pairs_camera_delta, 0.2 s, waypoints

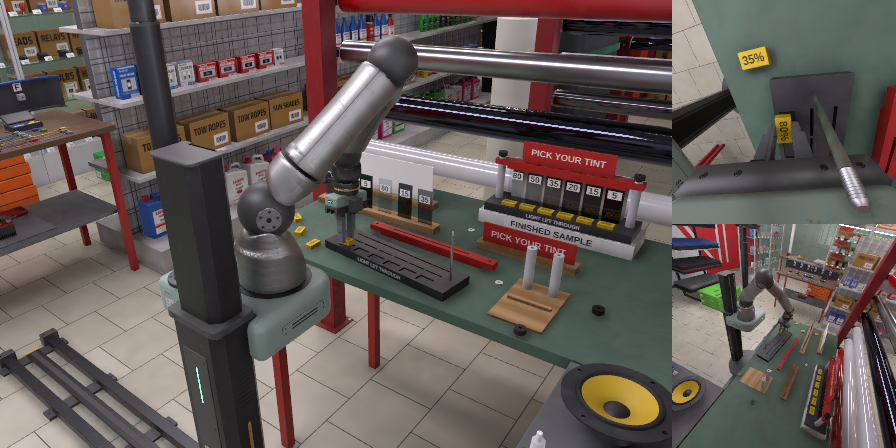R 27 33 1473, 0 95 30, 73 -21 65, 21. Base. Camera 715, -4 -90 -43

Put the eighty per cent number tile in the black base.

position x=+2 y=-1 z=+2 rotation rx=+0.0 ry=+0.3 rz=+0.2 grip=-21 | base forward=+0 left=+1 turn_left=+0.0
